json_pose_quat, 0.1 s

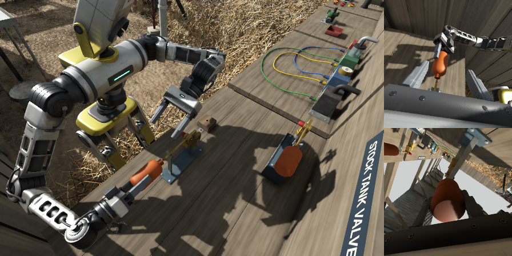R 381 -213 149, 13 99 0, -70 9 -71, 55. L 377 -91 284, -10 -84 -53, -99 12 0, 79. Base. Camera 624 -383 731, -30 58 -76, 84 54 8
{"right": {"position": [0.381, -0.213, 0.149], "rotation": [0.670, -0.633, 0.311, 0.230], "gripper": 0.055}, "left": {"position": [0.377, -0.091, 0.284], "rotation": [0.364, 0.579, -0.654, 0.324], "gripper": 0.079}, "base": [0.000, 0.000, 0.000]}

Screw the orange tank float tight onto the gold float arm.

{"right": {"position": [0.381, -0.210, 0.149], "rotation": [0.670, -0.633, 0.313, 0.230], "gripper": 0.052}, "left": {"position": [0.378, -0.090, 0.284]}}
